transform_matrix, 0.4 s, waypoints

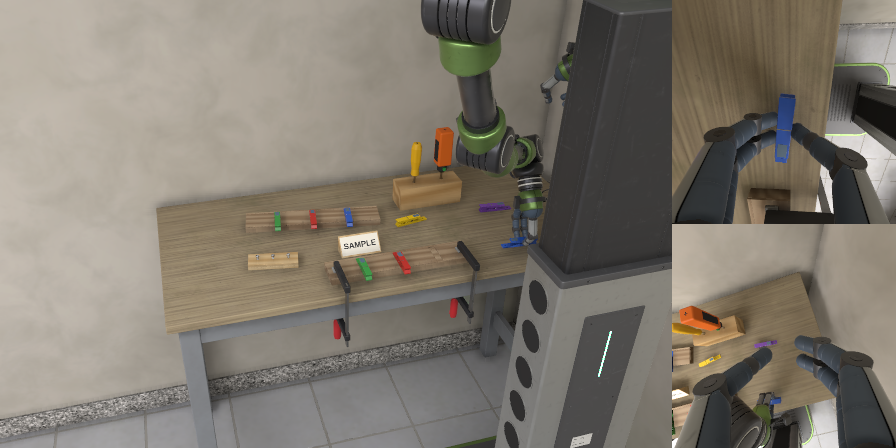R 508 -273 360, 50 -5 -87, -21 -98 -6, 25, tips 0 -22 145, 12 20 146, -12 21 146. L 358 -142 45, 5 -3 -100, -99 11 -6, 11, tips 0 15 145, 12 -14 146, -12 -14 147. Base. Camera -956 724 1038, 82 -22 -53, -27 -96 -1
right matrix: 0.844 -0.205 0.496 0.508 -0.208 -0.977 -0.050 -0.273 0.494 -0.061 -0.867 0.360; gripper: 0.025; thumb: 0.000 -0.022 0.145; index: 0.012 0.020 0.146; middle: -0.012 0.021 0.146
left matrix: -0.116 -0.992 0.053 0.358 -0.993 0.115 -0.031 -0.142 0.025 -0.056 -0.998 0.045; gripper: 0.011; thumb: 0.000 0.015 0.145; index: 0.012 -0.014 0.146; middle: -0.012 -0.014 0.147
base: 0.000 0.000 0.000

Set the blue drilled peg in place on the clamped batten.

right matrix: 0.844 -0.205 0.496 0.508 -0.208 -0.977 -0.051 -0.273 0.495 -0.060 -0.867 0.361; index: 0.012 0.019 0.146; middle: -0.012 0.020 0.146
left matrix: -0.486 -0.829 0.278 0.351 -0.863 0.405 -0.301 -0.088 0.137 -0.386 -0.912 0.093; gripper: 0.000; thumb: 0.000 0.005 0.141; index: 0.012 -0.006 0.143; middle: -0.012 -0.006 0.144
